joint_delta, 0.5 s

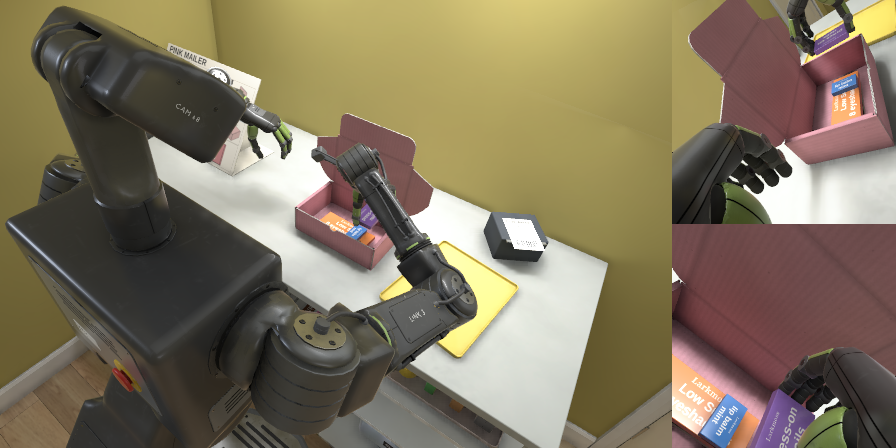R joints 64 14 -61 97 31 -96 60, 535 -1 949, 0 0 -100, 100 6 0, 65, tips 15 6 124, 21 86 125, 4 86 125, -13 87 122, -27 82 109. L joints 59 55 -44 73 108 -75 -57, 550 318 967, 9 -19 -98, -43 88 -21, 52, tips 15 -13 124, 21 -80 125, 4 -80 125, -13 -81 122, -27 -83 109. Torso joints 409. Base. Camera -123 -347 1565, 62 41 -67, 59 -80 7

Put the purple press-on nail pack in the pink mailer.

R532339441305457552549485t501512500i500492500m500496500r500500500l500500500 L500500500503499501502499t500500500i500500500m500500500r500500500l500500500 B500500500
